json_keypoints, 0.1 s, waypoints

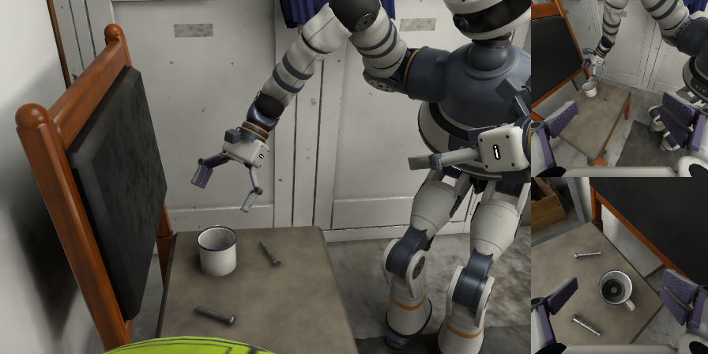R 502 -372 654, 66 -6 -75, 5 -99 12, 120. L 441 48 872, -30 -82 -48, -94 35 -2, 120. Camera 1087 231 1187, -67 -55 -50, -63 78 0
{"right": {"points": [422.8, -364.6, 743.0, 498.9, -302.2, 645.0, 505.9, -441.0, 662.0]}, "left": {"points": [477.6, 147.3, 929.5, 375.8, 73.1, 870.9, 506.8, 23.7, 873.2]}}

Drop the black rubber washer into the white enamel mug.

{"right": {"points": [401.6, -363.2, 784.4, 477.0, -299.9, 686.4, 485.3, -438.6, 703.2]}, "left": {"points": [477.2, 147.4, 929.9, 375.6, 73.1, 871.1, 506.7, 23.9, 873.5]}}
